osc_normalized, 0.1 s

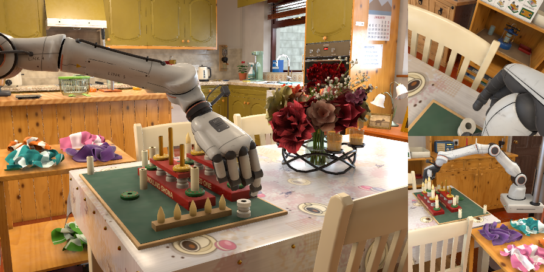R 863 6 853, 23 13 -96, 48 -88 -1, 28, tips 21 32 177, 21 101 178, 9 62 105, -14 57 94, -30 56 84. Camera 695 -863 1136, 8 98 -18, 100 -9 -1

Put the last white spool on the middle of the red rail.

[0.000, 0.000, 0.000, 0.000, 0.000, 0.000, 0.59, 0.000, 0.000, 0.000, 0.000, 0.000, 0.000, 0.000, 0.000, 0.000, 0.000, 0.000, 0.000, 0.000, 0.000, 0.000]
